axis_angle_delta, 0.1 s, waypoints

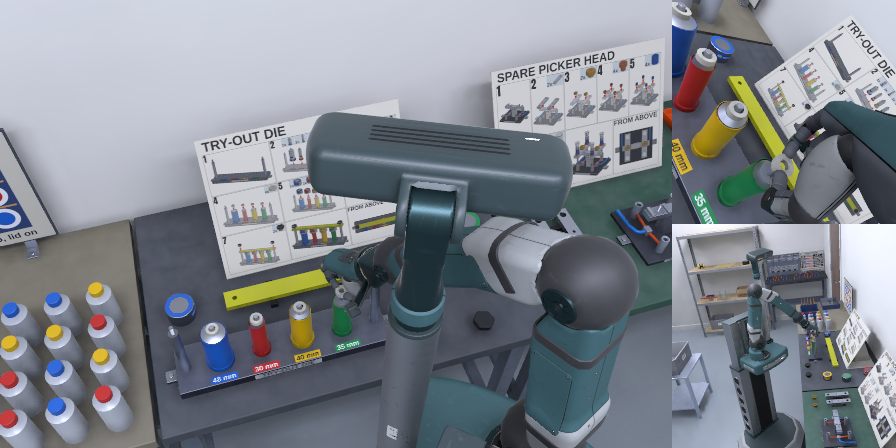R 208 391 141, 0 0 -100, 38 92 0, 8, tips 18 31 106, 18 64 107, 6 45 63. Base. Camera -392 78 1166, 56 30 -77, 46 -89 -1

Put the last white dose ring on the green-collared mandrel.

position: 0.0 0.0 -2.0; rotation: -0.02 0.30 -0.95 0.9; gripper: 0.0; thumb: 0.0 0.5 -0.2; index: 0.1 -0.4 -0.2; middle: 0.0 -0.1 0.1
base: 0.0 0.0 0.0
